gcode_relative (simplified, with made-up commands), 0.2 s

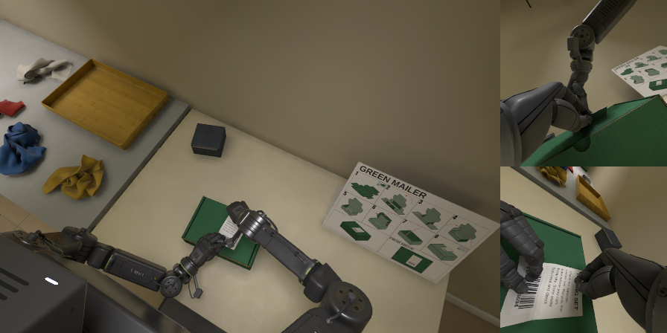R 434 -6 104, 0 0 -100, 48 88 0, 0, tips 12 35 103, 19 42 106, 3 41 105, -10 42 102, -23 44 92. L 348 -13 98, 76 -36 -54, -57 1 -82, 0, tips 13 -34 104, 18 -42 105, 4 -46 104, -11 -45 102, -23 -42 91. Base. Camera 208 -181 1036, 41 22 -89, 48 -88 1

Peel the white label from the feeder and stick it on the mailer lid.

T1 G91 G1 X-2.0 Y0.2 Z-8.3
